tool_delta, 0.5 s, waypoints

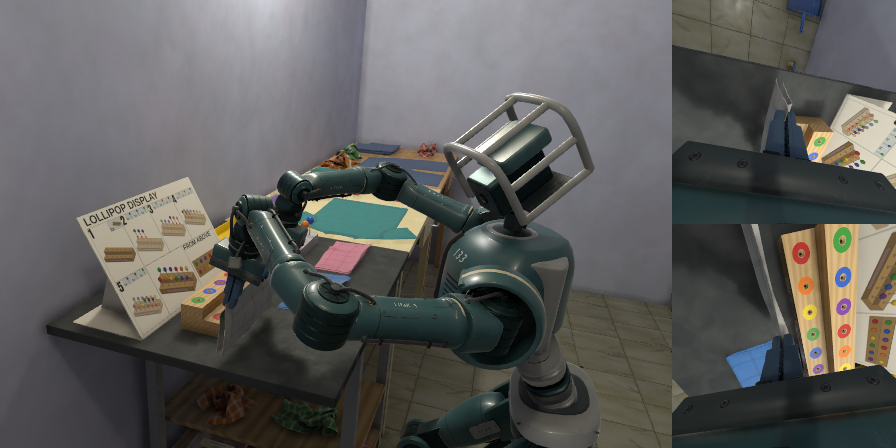R -122 518 1164, -24 97 7, -92 -25 29, 2. L -183 517 974, -24 97 9, -92 -25 29, 2. Base. Camera 659, 2 33 94, 100 -7 0

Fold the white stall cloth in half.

R500498506500500500498 L500499505498500500498 B500500500
